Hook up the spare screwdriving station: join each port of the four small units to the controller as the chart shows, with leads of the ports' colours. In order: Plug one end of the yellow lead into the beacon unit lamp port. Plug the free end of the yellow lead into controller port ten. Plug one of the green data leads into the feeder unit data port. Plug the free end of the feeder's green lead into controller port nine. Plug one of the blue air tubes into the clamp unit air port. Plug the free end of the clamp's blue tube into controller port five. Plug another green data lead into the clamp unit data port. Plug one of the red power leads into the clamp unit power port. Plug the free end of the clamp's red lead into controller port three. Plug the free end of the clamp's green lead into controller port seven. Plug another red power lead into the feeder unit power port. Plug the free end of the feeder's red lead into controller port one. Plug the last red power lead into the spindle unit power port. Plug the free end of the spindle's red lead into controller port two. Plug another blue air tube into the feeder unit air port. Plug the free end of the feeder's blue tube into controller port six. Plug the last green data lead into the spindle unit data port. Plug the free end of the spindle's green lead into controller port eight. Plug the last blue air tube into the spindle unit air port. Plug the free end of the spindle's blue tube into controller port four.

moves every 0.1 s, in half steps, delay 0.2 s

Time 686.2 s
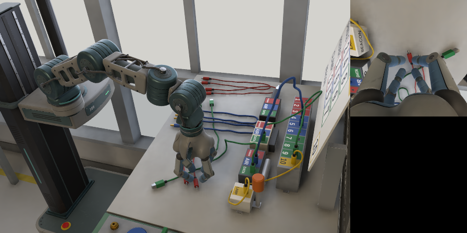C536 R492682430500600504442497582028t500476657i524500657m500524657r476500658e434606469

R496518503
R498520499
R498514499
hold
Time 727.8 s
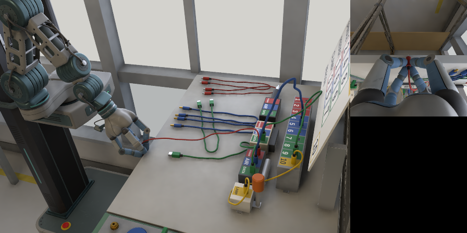C536 R449687467551584479582461543007t500483656i517500657m500509653r491500653e381572495

R503464499502500505500i471500482m500480487r518500488e467494513
R511460496502500505500i470500481m500479486r519500487e475494510
R527460489500500500500t500520488i468500479m500477484r521500485
R539464483498500495500t500522487i466500477m500475482r523500483
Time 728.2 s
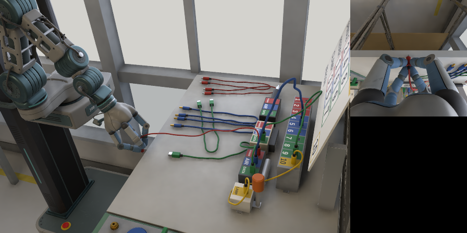C536 R449681467548586480583463542006t500483656i517500657m500508653r492500652e376571497

R538470485497500492500i466500476m500475481
R532476489497500492500t500522486i465500475m500474480r524500482
R516488494t500523486r525500481
R504496497i464500474m500473479
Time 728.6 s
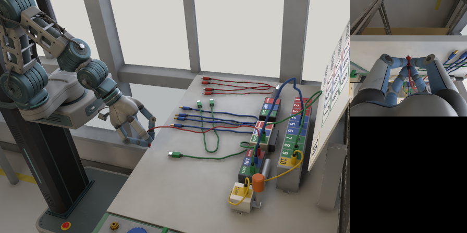C536 R457674464551584479581461543006t500483656i517500657m500508653r492500652e375570498

Rt500524485i463500473m500472478r526500480
R500500500i463500472r526500479
Ri462500472m500471477r527500479
R496500503 B502500500
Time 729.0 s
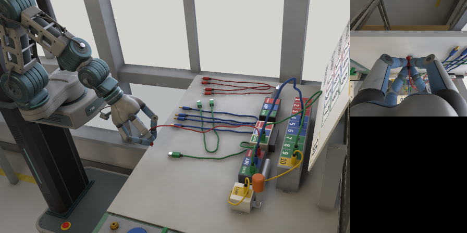C536 R458673464552583479581460543006t500483656i517500657m500508653r492500652e375570498

R489500504 B505500500
R485500504 B508500500
R481500507 B510500500
R478500509 B512500500
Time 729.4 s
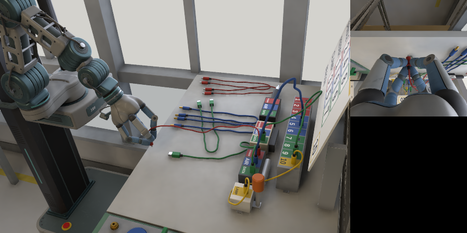C536 R458673464552583479581460543006t500483656i517500657m500508653r492500652e375570498

R477500511 B513500500
R475500510 B513500500
R475500510 B512500500
R480500510 B511500500
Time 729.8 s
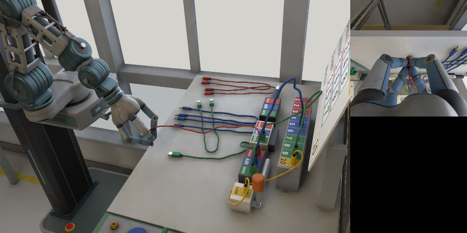C536 R458673463552583479581460543006t500483656i517500657m500508653r492500652e376569497

R486500507 B509500500
R490500502 B505500500
hold
R497498501
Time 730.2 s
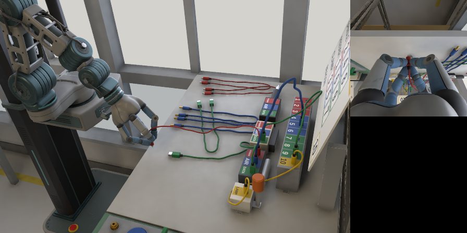C536 R459673463552583479581460543006t500483656i517500657m500508653r492500652e377569497

hold
hold
hold
R511480496
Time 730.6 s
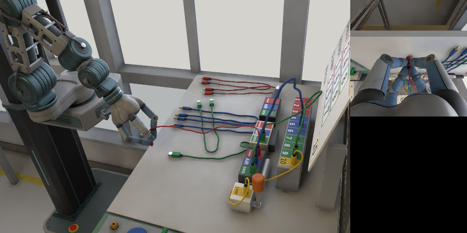C536 R458673463552583479581460543006t500483656i517500657m500508653r492500652e377569497

R528458493
R552446493
R575444500
R594456511
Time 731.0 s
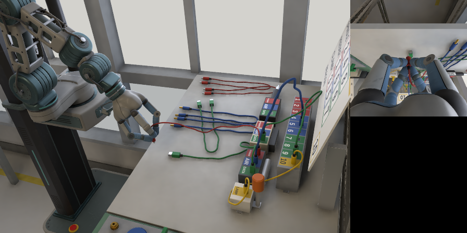C536 R462667463552583479581460543006t500483656i517500657m500508653r492500652e376568497

R605472521502500501500
R608482524
R608484524
R607484526501500498500
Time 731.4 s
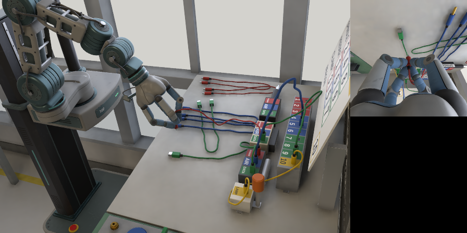C536 R482659465551584480581460543006t500483656i517500657m500508653r492500652e386569496

R608484529
R608484529500500500500
R607484526502500501500
R607484526
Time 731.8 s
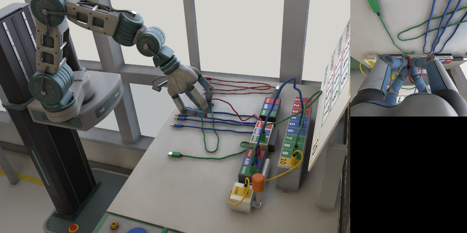C536 R506656471551584481581460542006t500483656i517500657m500508653r492500652e405572495

R608484524501500498500
R607484526e592536512
R608484524501500498500
R607488517
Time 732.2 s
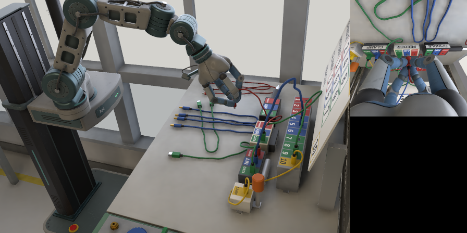C536 R529652476550585482582460542006t500483656i517500657m500508653r492500652e425576497

R606492510
R598496502501500498500
R592500493
R587506479
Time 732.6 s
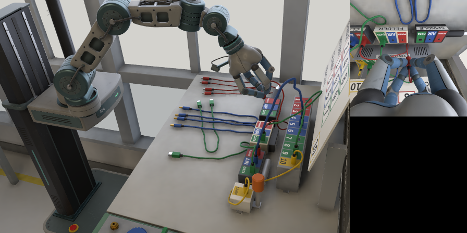C536 R552650480550585483582460541006t500483656i517500657m500508653r492500652e445585499

R583512473
R568516472
R552520478
R536524484
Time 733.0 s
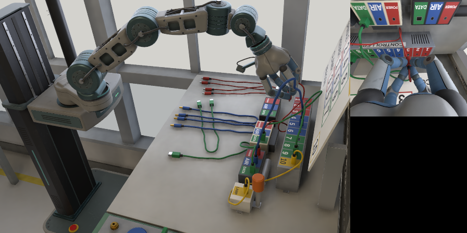C536 R570652475550585483582460541005t500483656i517500657m500508653r492500652e465597501

R525526490
R514518493
hold
R500500500
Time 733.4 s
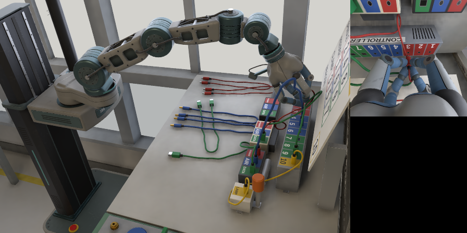C536 R577657472550585483582460541006t500483656i517500657m500508653r492500652e474607501

hold
hold
hold
R504504500
